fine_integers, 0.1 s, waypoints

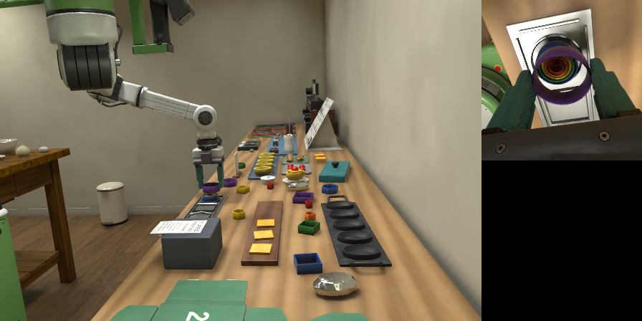R 500 384 63, 0 0 -100, 100 0 0, 58. Base. Camera 779 -837 386, -14 97 -20, 99 13 -6
49954,38363,6334,22236,22165,67,5793,0,0,0

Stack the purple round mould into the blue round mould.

49351,38263,5306,22257,22176,-3,5313,-39,-30,-1
